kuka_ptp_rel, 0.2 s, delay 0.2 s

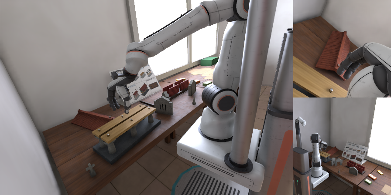R joints -44 -16 128 -51 50 53, 444 262 954, 4 2 -100, 100 2 4, 59, tips 22 26 176, 34 106 178, 9 106 178, -14 57 93, -31 56 84. Torso joints 387. Base. Camera -101 631 1255, 64 -67 -38, -75 -65 -13

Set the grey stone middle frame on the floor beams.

PTP_REL {A1 8.88, A2 -1.93, A3 1.53, A4 13.30, A5 -6.05, A6 -18.54}
GRIP(40.8)
SET_thumb({thumb_x 0.1, thumb_y -1.3, thumb_z 0.1})
